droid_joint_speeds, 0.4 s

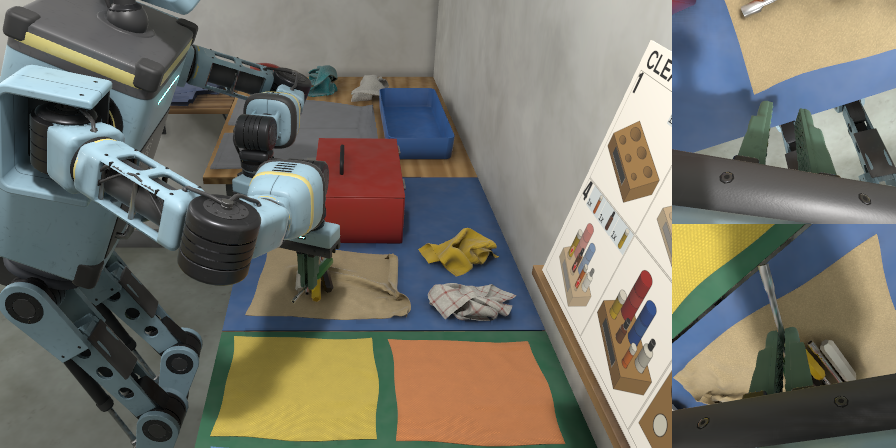R joints 101 42 -95 117 -105 83 10, 418 -166 71, 1 -1 -100, -92 40 -1, 5. L joints 91 22 -90 126 -111 94 70, 306 44 75, -1 -1 -100, -55 -84 1, 23. Torso joints 433. Base. Camera 473 -1208 769, 0 87 -48, 100 0 0

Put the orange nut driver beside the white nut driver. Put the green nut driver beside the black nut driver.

[0.01, -0.19, -0.02, -0.15, 0.01, 0.01, -0.35, 1.00, 0.06, 0.05, -0.08, 0.10, 0.01, -0.06, -0.63, 0.79, 0.001, 0.000, 0.000, 0.000]
